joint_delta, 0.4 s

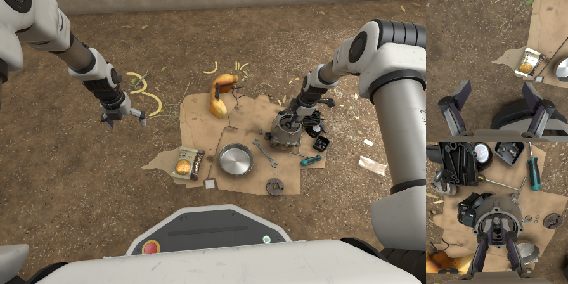R joints 97 14 68 -4 -28 82, 610 -378 151, 0 0 -100, -100 6 0, 15. L joints 119 0 96 0 -22 0, 563 248 271, 0 0 -100, 0 -100 0, 96. Torso joints 105. Camera 120 -6 900, 49 -4 -87, -8 -100 0

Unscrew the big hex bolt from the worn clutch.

R501502505498502289510 L500499499500500500500
